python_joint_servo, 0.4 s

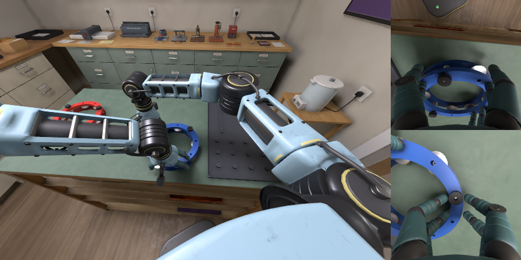R joints 92 13 -95 69 -86 86 -158, 538 -36 58, 0 0 -100, 83 55 0, 28, tips 19 -22 131, 19 22 131, -19 22 131, -19 -22 131. L joints 117 6 -116 113 -85 57 167, 368 -50 47, 20 -9 -98, 43 90 0, 112, tips 19 66 131, 19 -66 131, -19 -66 131, -19 66 131. Torso joints 680. Base. Head -26 49. Camera 121 -34 497, 59 -29 -76, -44 -90 0
right.servo_j([1.609, 0.230, -1.662, 1.203, -1.505, 1.507, -2.760])
right.gripper.move(0.028)
right.move_thumb(0.019, -0.022, 0.131)
right.move_index(0.019, 0.022, 0.131)
right.move_middle(-0.019, 0.022, 0.131)
right.move_ring(-0.019, -0.022, 0.131)
left.servo_j([2.044, 0.113, -2.020, 1.967, -1.481, 0.997, 2.907])
left.gripper.move(0.112)
left.move_thumb(0.019, 0.066, 0.131)
left.move_index(0.019, -0.066, 0.131)
left.move_middle(-0.019, -0.066, 0.131)
left.move_ring(-0.019, 0.066, 0.131)
torso.move(0.680)
base.move(0.000, 0.000, 0.000)
head.move(-0.460, 0.856)

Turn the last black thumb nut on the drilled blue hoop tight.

right.servo_j([1.607, 0.224, -1.660, 1.190, -1.505, 1.508, -2.808])
right.gripper.move(0.023)
right.move_thumb(0.019, -0.018, 0.131)
right.move_index(0.019, 0.017, 0.131)
right.move_middle(-0.019, 0.018, 0.131)
right.move_ring(-0.019, -0.018, 0.131)
left.servo_j([2.023, 0.105, -2.033, 1.948, -1.475, 0.995, 2.891])
left.move_middle(-0.019, -0.042, 0.137)
left.move_ring(-0.019, 0.041, 0.136)
torso.move(0.679)
